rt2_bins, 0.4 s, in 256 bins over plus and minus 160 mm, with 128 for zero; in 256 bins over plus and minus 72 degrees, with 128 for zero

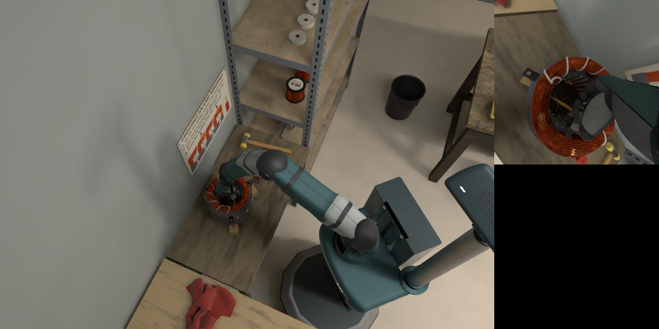R 354 -453 938, -47 14 -87, 77 -41 -48, 0, tips 18 35 106, 20 51 108, 7 44 67. Base. Camera 443 246 2517, -11 -46 -88, -94 35 -6

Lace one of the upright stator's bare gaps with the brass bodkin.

0 129 139 120 142 137 122 255 128 128 128 128 128 128 128 128 128 128 128 128
